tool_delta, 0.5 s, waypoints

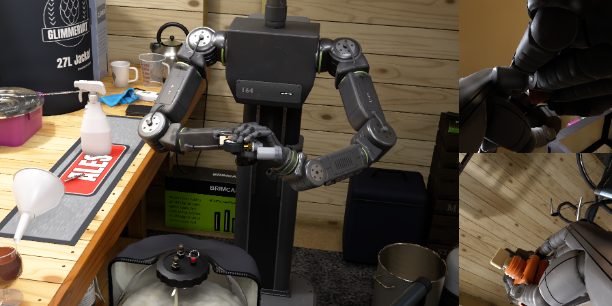R 44 591 1301, -12 -76 -64, 7 63 -77, 18, tips 19 18 104, 15 60 105, 5 38 53, -9 36 47, -18 35 43. L 33 573 1245, -86 -6 -51, 15 92 -36, 14, tips 16 -24 104, 16 -51 106, 3 -51 104, -11 -47 101, -23 -47 92. Camera 1762, 2 43 90, 100 -3 0

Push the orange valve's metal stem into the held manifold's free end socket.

R492499498500499501485t498534486i504464484r500499500l500500500 L502500506500497500486t500465483i501521491m500508497r500502499l500499500
